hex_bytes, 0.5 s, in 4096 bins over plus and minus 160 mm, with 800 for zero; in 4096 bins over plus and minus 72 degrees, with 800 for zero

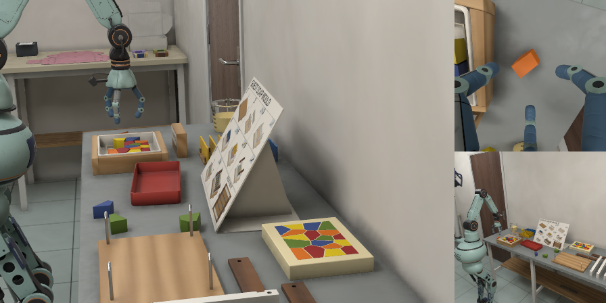R -348 496 2318, -4 100 3, 14 -2 99, 86, tips 0 -57 147, 42 24 147, -42 24 147. Base. Camera 586, -1 26 97, 100 3 0

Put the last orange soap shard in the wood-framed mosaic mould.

7F57AE7F67D88437F7A2D8008D78007877BB8028797BA801800800800
